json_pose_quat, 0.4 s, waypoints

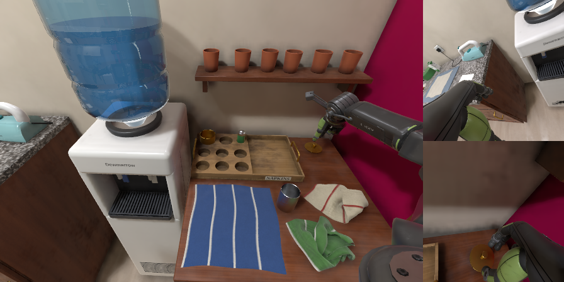R 458 -711 86, 17 6 -98, 32 -95 0, 36, tips 15 22 124, 23 73 125, 6 74 125, -10 41 66, -21 39 59. L 427 282 255, 0 0 -100, -100 0 0, 96, tips 15 12 123, 21 -106 124, 4 -106 125, -13 -107 122, -28 -104 102. Base. Head -28 38. Camera 98 -42 555, 69 -37 -62, -47 -88 0
{"right": {"position": [0.458, -0.711, 0.086], "rotation": [0.017, -0.983, -0.160, -0.089], "gripper": 0.036, "thumb": [0.015, 0.022, 0.124], "index": [0.023, 0.073, 0.125], "middle": [0.006, 0.074, 0.125], "ring": [-0.010, 0.041, 0.066], "little": [-0.021, 0.039, 0.059]}, "left": {"position": [0.427, 0.282, 0.255], "rotation": [0.001, 0.707, -0.707, -0.001], "gripper": 0.096, "thumb": [0.015, 0.012, 0.123], "index": [0.021, -0.106, 0.124], "middle": [0.004, -0.106, 0.125], "ring": [-0.013, -0.107, 0.122], "little": [-0.028, -0.104, 0.102]}, "base": [0.000, 0.000, 0.000], "head": [-0.488, 0.665]}

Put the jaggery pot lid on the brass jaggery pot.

{"right": {"position": [0.462, -0.730, 0.057], "rotation": [0.014, -0.984, -0.155, -0.089], "gripper": 0.037, "thumb": [0.015, 0.021, 0.125], "index": [0.024, 0.073, 0.125], "middle": [0.006, 0.073, 0.125], "little": [-0.021, 0.038, 0.059]}, "head": [-0.488, 0.666]}
